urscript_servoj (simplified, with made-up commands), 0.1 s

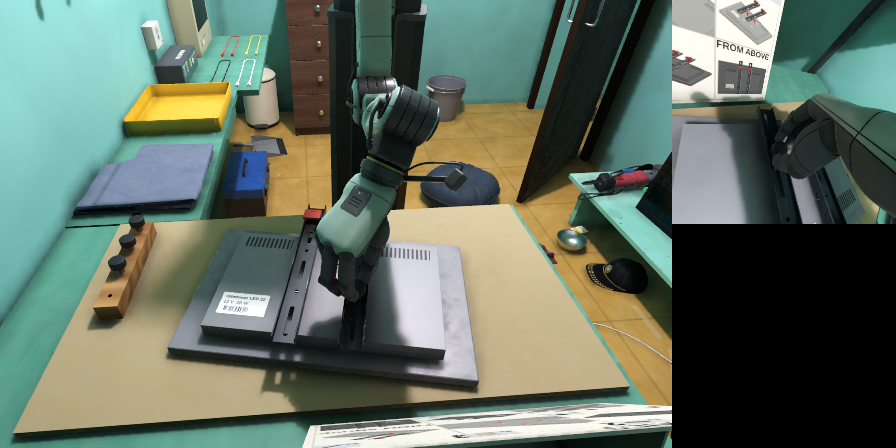R joints -15 19 96 -27 -89 43, 667 76 107, 0 1 -100, 83 -56 0, 18, tips 18 37 148, 30 75 150, 8 73 149, -14 51 68. Torso joints 684. Base. Camera 1128 142 595, -76 -16 -62, -20 98 -1
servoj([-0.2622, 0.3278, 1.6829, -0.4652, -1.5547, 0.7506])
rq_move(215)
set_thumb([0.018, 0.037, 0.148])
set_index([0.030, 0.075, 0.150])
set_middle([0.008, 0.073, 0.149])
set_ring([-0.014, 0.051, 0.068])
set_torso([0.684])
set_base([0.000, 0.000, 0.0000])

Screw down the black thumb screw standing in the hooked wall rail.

servoj([-0.3172, 0.4099, 1.5515, -0.6101, -1.7035, 1.0928])
rq_move(248)
set_thumb([0.023, 0.047, 0.145])
set_index([0.029, 0.071, 0.148])
set_middle([0.008, 0.071, 0.148])
set_ring([-0.014, 0.052, 0.068])
set_base([0.000, 0.000, -0.0003])
